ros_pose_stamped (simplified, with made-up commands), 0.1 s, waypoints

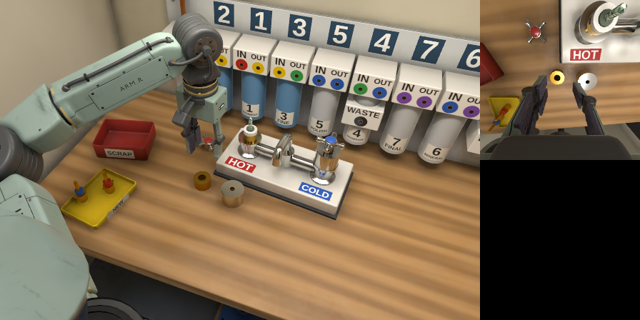R 687 70 118, 0 0 -100, -12 -99 0, 46. Camera 154 -195 689, 65 23 -72, 34 -94 1
pose: {position: {x: 0.6866, y: 0.0699, z: 0.1177}, orientation: {x: -0.998, y: 0.062, z: 0.000, w: 0.000}}
gripper: {position: 0.0462}

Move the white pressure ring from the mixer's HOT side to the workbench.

pose: {position: {x: 0.7468, y: 0.0256, z: 0.1714}, orientation: {x: -0.998, y: 0.066, z: 0.001, w: 0.001}}
